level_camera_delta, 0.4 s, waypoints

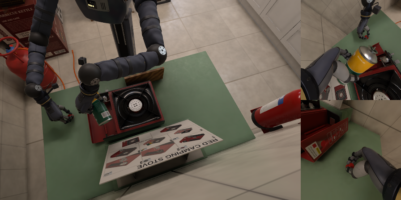R -456 877 265, 30 95 8, 37 -4 -93, 9, tips 18 35 123, 24 55 123, 6 64 126, -10 43 56, -22 42 51. L -243 660 246, 24 97 2, 86 -23 45, 59, tips 16 -5 125, 23 -80 125, 7 -79 125, -10 -43 56, -22 -42 51. Base. Camera 902, 1 92 38, 100 -1 0

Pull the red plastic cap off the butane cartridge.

R505504503485500519491t494532484i498495498m499473484r500500500l501499501 L499499500500500500485t503454490i498520496m499527490r500500500l501501501 B500500500
